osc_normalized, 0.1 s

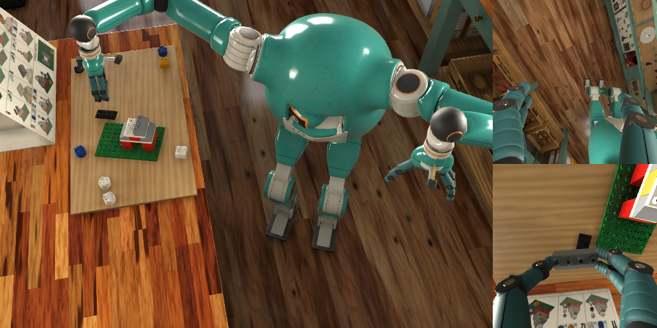R 204 -649 911, 2 1 -100, 91 41 2, 58, tips 0 -37 145, 12 37 146, -12 38 146. L 371 296 1032, 1 0 -100, 0 -100 0, 126, tips 0 75 145, 12 -74 147, -12 -74 147. Base. Camera 1152 112 2158, -53 -17 -83, -29 96 -1

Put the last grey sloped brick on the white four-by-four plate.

[0.095, 0.125, 0.043, 0.000, 0.000, -0.059, 0.32, 0.000, 0.000, 0.000, 0.000, 0.000, 0.000, 0.000, 0.000, 0.000, 0.000, 0.000, 0.000, 0.000, 0.000, 0.000, -1.00, 0.000, 0.000, 0.000, 0.000, 0.000, 0.000, 0.000, 0.000, 0.000, 0.000, 0.000, 0.000]
